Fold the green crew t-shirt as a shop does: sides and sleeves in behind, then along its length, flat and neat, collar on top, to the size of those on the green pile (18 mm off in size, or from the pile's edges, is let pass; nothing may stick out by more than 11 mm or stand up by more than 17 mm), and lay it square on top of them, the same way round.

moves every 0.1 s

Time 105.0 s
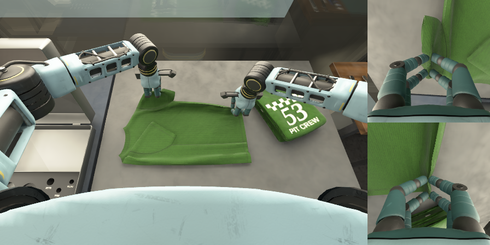C564 R555656342500599512500488599000t518490629i519506628m481508628r481492628e605570286 L471647356500600506500506400000t519509628i519494627m481492628r481508628e419571300 E500564

R500493492508500500500 L500479481504500500500
R500493491508500500500 L499480478505500500500e479491494
R500494490508500500500 L500482475505500500500e480490494
R500495489508500500500 L499484474505500500500
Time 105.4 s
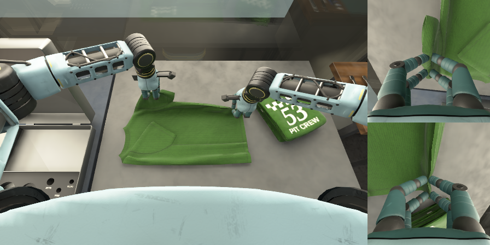C564 R555653340500598521500479598000t518490629i519507628m481508628r481492628e609569282 L471640350500599511500511401000t519509628i519494627m481492628r481508628e411568298 E500564

R500496489509500500500 L499488473505500500500
R499496489509500500500 L500490473505500500500
R499497488509500500500 L500492472505500500500
R500497488509500500500 L500493471505500500500
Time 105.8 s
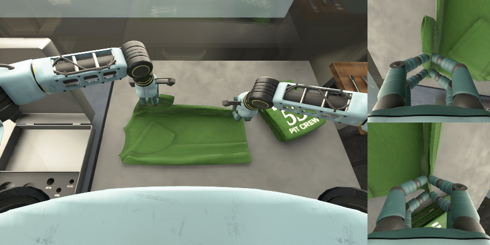C564 R555652337500595530500470595000t518491628i519507628m481508629r481493628e612569279 L471636342500598518500518402000t519509628i519494627m481492628r481508628e405567295 E500564

R500498488509500500500 L499495470506500500500
R500499488509500500500 L500497470506500500500
R499500488509500500500 L500499470506500500500
R499500488509500500500 L500501471506500500500
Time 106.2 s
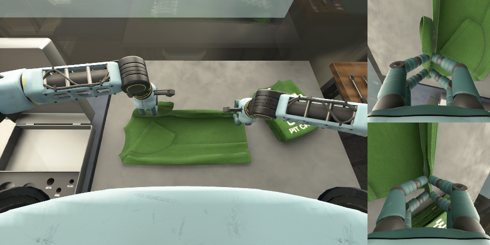C564 R555652334500592540500460592000t518491628i519507628m481508629r481493628e614569275 L471635332500597524500524403000t519509628i519494627m481492628r481508628e401567292 E500564

R499501489509499500500 L500504471506500500500m500537471
R500502489509500500500 L499506471506500500500
R500503489508500500500 L500508472506500500500e494505493
R500502490508500500500 L500508475506500500500e496505494
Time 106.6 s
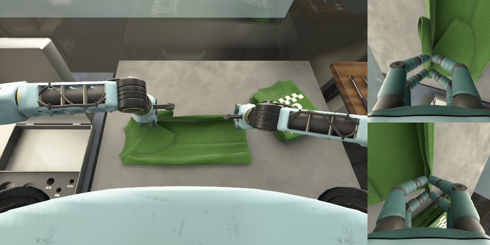C564 R555652331500587549500451587000t518491628i519507628m481508629r481493628e616570271 L471636324500595531501531405000t519509628i519494627m481492629r481508628e398569289 E500564

R500502491508500500500 L500509477505500500500e497505495
R500502492507500500500 L500509479504500500500
R500503492507500500500i500464471 L500509481504500500500
R500503493507500500500 L499510482504500500500
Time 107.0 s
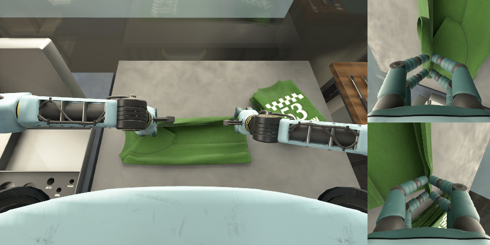C564 R555653328500583555500445583000t518491628i519507628m481508629r481493628e617572269 L471640317500593536500536407000t519509628i519494627m481492629r481508628e397571287 E500564

R499503493507500500500 L499510484505500500500
R499503494506500500500 L499511485505500500500
R499503494506500500500 L500511487505500500500
R499503495506500500500 L500511489505500500500
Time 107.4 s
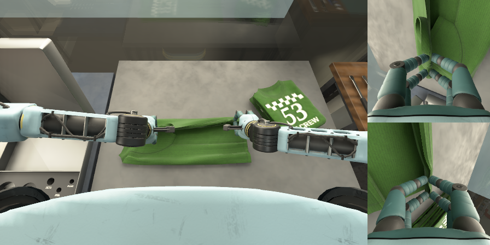C564 R555654327500579561500439579000t518491628i519507628m481508629r481493628e617573267 L471643312500591541501541409000t519509628i519494627m481492629r481508628e397574285 E500564

R499502496 L500508492
hold
hold
hold
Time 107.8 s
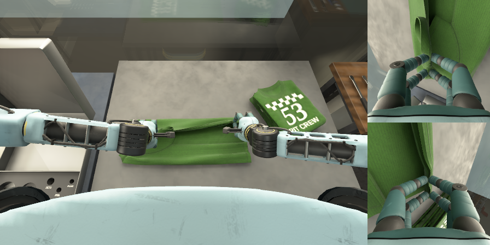C564 R555655326500577564500436577000t518491628i519507628m481508629r481493628e617574267 L471645311499590544501544410000t519509628i519494627m481492629r481508628e397576285 E500564

hold
hold
R500500498501499500500 L500504497502500500500
R500502497e500499502 L500508494505500500500
R500502496502500500500 L500511492506500500500
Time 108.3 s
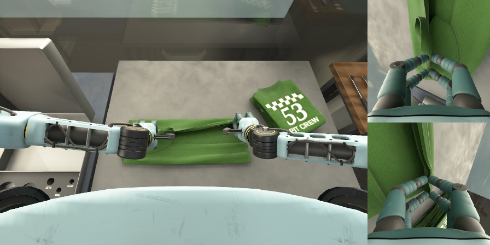C564 R555655326499576565499435576000t518491628i519507628m481508629r481493628e617574267 L471647310499589546501546411000t519509628i519494627m481492629r481508628e398577284 E500564

R500502497502500500500 L500511491507500500500
R500502496502500500500 L500510491507500500500
R500502497 L500510491508500500500m500537470
R500502496502500500500 L500510492507500500500
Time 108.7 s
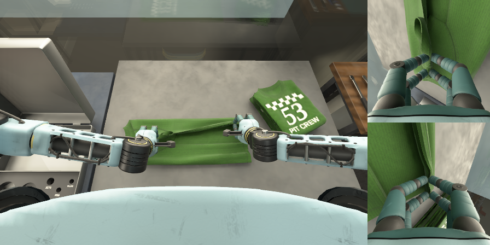C564 R555656325499575566499434575000t518491628i519507628m481508629r481493628e617574267 L471650308499585553501553415000t519509628i519494627m481492629r481508628e399580283 E500564

R500502497 L500509493507501499500
R500502497 L500509493506501499500e503506498
R500502497501500499500 L500508493506501500500
R500502497 L500508494505500500500
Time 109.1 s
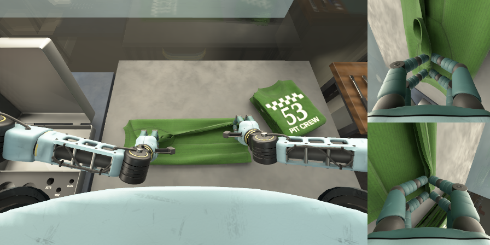C564 R555656324500574567499433574000t518491628i519507628m481508629r481493628e617575266 L471653306500581559500559419000t519509628i519494627m481492629r481508628e400583282 E500564

R500502497501500500500 L500508495505500500500
R500502497501500500500 L500507495505500500500r500464471
L500507495505500500500
R500501497501500500500 L500506495505500500500
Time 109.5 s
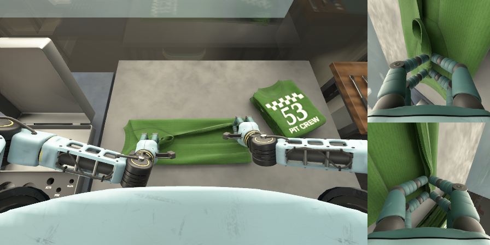C564 R555657324500574568499432574000t518491628i519507628m481508629r481493628e617575266 L471655305500578563500563422000t519509628i519494627m481492629r481508628e401585281 E500564

R500501497 L499506496504500500500
R500501498501500500500 L499504498503500500500
hold
hold
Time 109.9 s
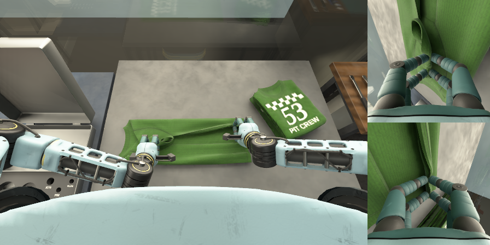C564 R555658323500573568499432573000t518491628i519507628m481509629r481493628e617576266 L471656304500576565500565424000t519509628i519494627m481492629r481508628e401586280 E500564

hold
hold
hold
L500500499
L500501499
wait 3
R499499499t500523486i500466474m500465473r500533475 L499498499t500477486i500532476m500535473r500466474
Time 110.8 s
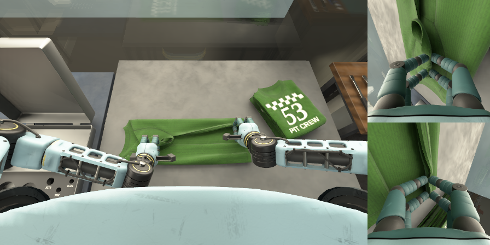C564 R555658323500573568499432573000t518491628i519507628m481509629r481493628e617576266 L471657304500576565500565424000t519509628i519494627m481492629r481508628e402587280 E500564

R499498499t500521488i500469478m500468477r500530479 L499497499501499500500t500479488i500529480m500532477r500469478
R499497498t500515493i500477486m500475486r500523487 L498497499t500485492i500522487m500524485r500476486
R499496498t500501500i500496498m500494497r500504498 L499497498t500499500i500504499m500506497r500495498
R499496497t500492503i500510503m500508502r500490503 L499496497t500508502i500490503m500492502r500509502
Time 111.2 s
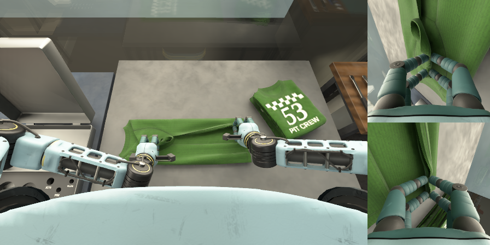C564 R555657323500573568499432573000t518491629i519507628m481509629r481492628e617576266 L471656304499575566501566425000t519509629i519493628m481492629r481508628e401587280 E500564

R499496497t500489503i500514503m500512502r500487503 L500496497t500512503i500485504m500487503r500513503
R500496497t500487502i500516503m500515502r500485503 L500496497t500513502i500483503m500484502r500516503
R500496496t500494500i500509501m500509501r500492501 L500496497t500507501i500490501m500491501r500509501
R500495496t500495500i500506500m500506500r500494500 L500496496t500505500i500494500m500494500r500506500
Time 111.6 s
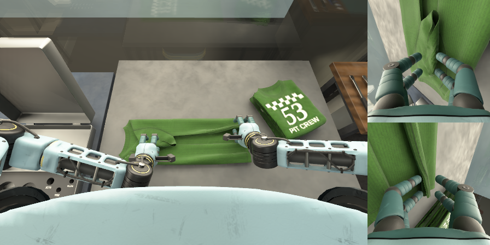C564 R555656322500573568499432573027t518478631i519521631m481522631r481479631e617575265 L471655303499575566501566425028t519522631i519478631m481478631r481522631e401587280 E500564

R500495496m500503500 L500495495t500502500
R499495495 L500495495499500500500i500499500
R499495495499500500500 L500495495
R500496494497500500500 L500496495498500500500
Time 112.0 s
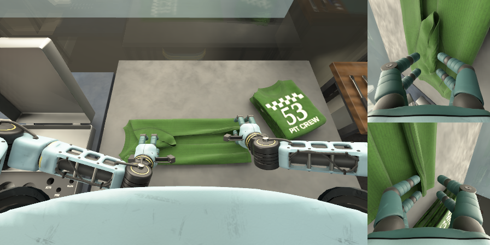C564 R555654321500573568499432573032t518476631i519524631m481524631r481476631e618574265 L471653302499576565501565424032t519524631i519476631m481475631r481525631e401586280 E500564

R500495494 L499496494
R500495493497500500500 L499496493498500500500
R499495493497500500500 L500496493498500500500
R500497494 L500497495
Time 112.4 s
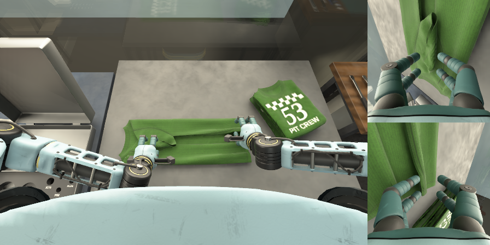C564 R555653319500576565499435576033t518476631i519524631m481524631r481476631e619573264 L471652300500577564501564423032t519524631i519476631m481475631r481525631e400586279 E500564

hold
hold
hold
hold
R500498500494500500500t500492500i500508500m500508500r500492500 L499498500494501500500t500509500i500491500m500492500r500508500e498492505
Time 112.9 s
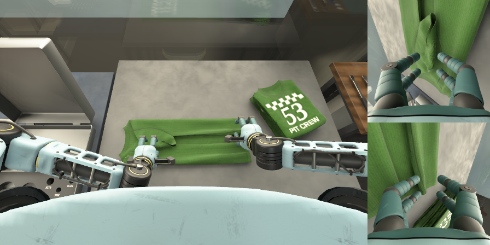C564 R555653318500577564499436577033t518475631i519525631m481525631r481475631e619573264 L471652300499578563501563422033t519525631i519476631m481475631r481525631e400586279 E500564

R500496501488501500500t500484500i500516500m500516500r500484500 L499496501488501500500t500516500i500484500m500485500r500515500
R500494502482501500500i500514500m500514500r500486500 L500494502482500500500m500486500
R499493502479500500500 L501493504479500500500r500509500
R499492501477500500500 L502492506477500500500
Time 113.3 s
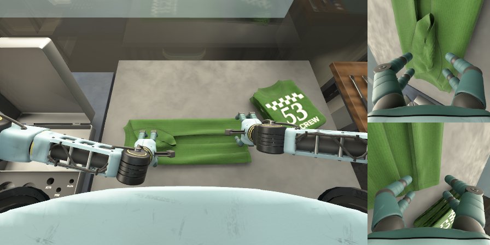C564 R556652319500587548500452587062t518460631i519539631m481539631r481461631e619570266 L471650300499588547500547412063t519540631i519461631m481461631r481539631e399582282 E500564

R498491501477500500500 L502492507477500500500
R498492500477500500500e494489519 L503492509477500499500e500482512
R498493500477500500500 L504493510477500499500
R499494500476500500500 L504494510477500499500
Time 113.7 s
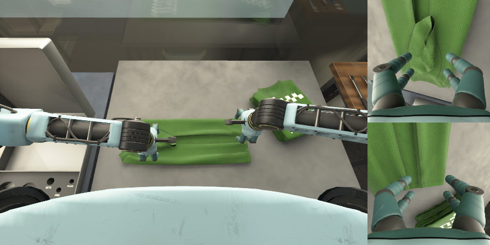C564 R555650319501597525500475597063t518460631i519539631m481539631r481461631e618567271 L472649303500597523500523403064t519540631i519460631m481460631r481540631e398577285 E500564

R499495500476500500500 L504495510476500500500
R499497501476500500500 L503497510476500500500
R498499501476500500500 L503499510476500499500
R498500501475500500500 L503501509476500499500
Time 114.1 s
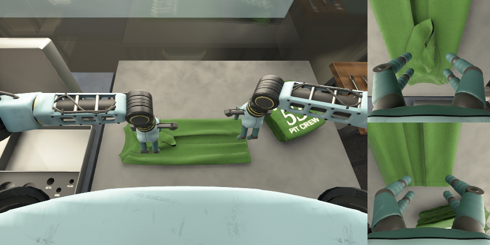C564 R555649318501600498500502600064t518460631i519539631m481539631r481460631e614567277 L473648306500600496500496400064t519540631i519460631m481460631r481540631e401574289 E500564

R498501501475500500500 L503502508476500499500
R499502501475500500500 L502502507477500500500
R499503501477500500500 L502503506478500500500
R499504500483500500500 L501505503484500500500
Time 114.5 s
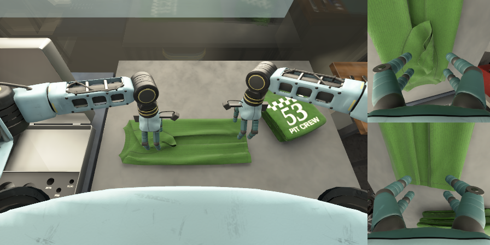C564 R555650318501596471500529596064t518460631i519539631m481539631r481460631e607569284 L474649308500596471500471404064t519540631i519460631m481460631r481540631e407576292 E500564

R499506499 L501507501
R499508498 L500509499
R499509497 L500509498
R500509497 L499509498
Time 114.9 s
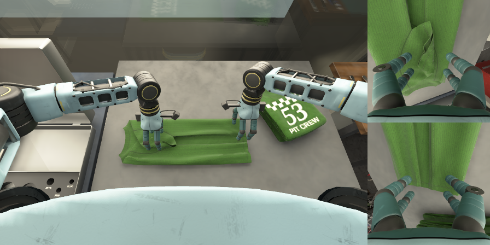C564 R555653318501594465499535594064t518460631i519539631m481539631r481460631e604571286 L474652308500594466500466406064t519540631i519460631m481460631r481540631e409577293 E500564

R500507498 L499507498
R500505497 L499504496
R500502495 L500502494e499498500
R500500493 L500500490
